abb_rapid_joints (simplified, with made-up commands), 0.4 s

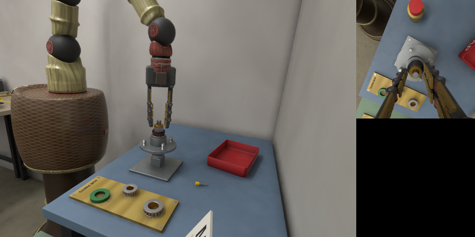R joints 33 13 32 96 0 40 49, 479 -290 178, 0 1 -100, 99 13 0, 39. Torso joints 288. Base. Camera 522 -939 378, 3 96 -28, 100 -2 6
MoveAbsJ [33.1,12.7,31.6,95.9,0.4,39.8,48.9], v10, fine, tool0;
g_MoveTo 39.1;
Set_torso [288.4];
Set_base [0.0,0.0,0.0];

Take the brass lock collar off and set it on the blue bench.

MoveAbsJ [33.2,12.8,31.6,95.9,0.4,39.9,48.9], v10, fine, tool0;
g_MoveTo 0.0;
Set_base [0.1,0.1,0.0];
